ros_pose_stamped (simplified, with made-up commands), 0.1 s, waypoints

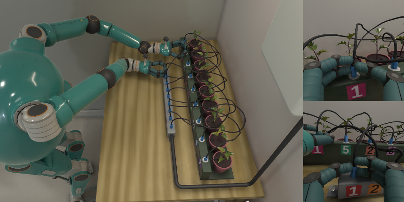R 664 72 63, 89 -46 -4, -45 -88 14, 3, tips 0 -10 128, 12 9 130, -12 11 131. L 804 130 106, 89 -46 2, -45 -88 -14, 3, tips 0 10 128, 12 -9 130, -12 -11 131. Base. Camera 262 -801 1009, 21 58 -78, 94 -34 -1
right_pose: {position: {x: 0.6645, y: 0.0725, z: 0.0627}, orientation: {x: 0.711, y: -0.124, z: 0.660, w: 0.211}}
right_gripper: {position: 0.0031}
right_thumb: {thumb_x: 0.0000, thumb_y: -0.0101, thumb_z: 0.1285}
right_index: {index_x: 0.0115, index_y: 0.0092, index_z: 0.1300}
right_middle: {middle_x: -0.0115, middle_y: 0.0110, middle_z: 0.1305}
left_pose: {position: {x: 0.8036, y: 0.1301, z: 0.1058}, orientation: {x: 0.666, y: -0.212, z: 0.706, w: 0.119}}
left_gripper: {position: 0.0028}
left_thumb: {thumb_x: 0.0000, thumb_y: 0.0102, thumb_z: 0.1284}
left_index: {index_x: 0.0115, index_y: -0.0085, index_z: 0.1301}
left_middle: {middle_x: -0.0115, middle_y: -0.0108, middle_z: 0.1313}
base: {forward: 0.0000, left: 0.0000, turn_left: 0.000}

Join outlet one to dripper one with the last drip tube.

right_pose: {position: {x: 0.6640, y: 0.0726, z: 0.0603}, orientation: {x: 0.711, y: -0.123, z: 0.659, w: 0.211}}
right_gripper: {position: 0.0000}
right_thumb: {thumb_x: 0.0000, thumb_y: 0.0046, thumb_z: 0.1182}
right_index: {index_x: 0.0115, index_y: -0.0030, index_z: 0.1225}
right_middle: {middle_x: -0.0115, middle_y: -0.0037, middle_z: 0.1220}
left_pose: {position: {x: 0.8036, y: 0.1308, z: 0.1032}, orientation: {x: 0.669, y: -0.213, z: 0.702, w: 0.119}}
left_gripper: {position: 0.0000}
left_thumb: {thumb_x: 0.0000, thumb_y: -0.0044, thumb_z: 0.1181}
left_index: {index_x: 0.0115, index_y: 0.0029, index_z: 0.1223}
left_middle: {middle_x: -0.0115, middle_y: 0.0040, middle_z: 0.1224}
base: {forward: 0.0000, left: 0.0002, turn_left: -0.001}
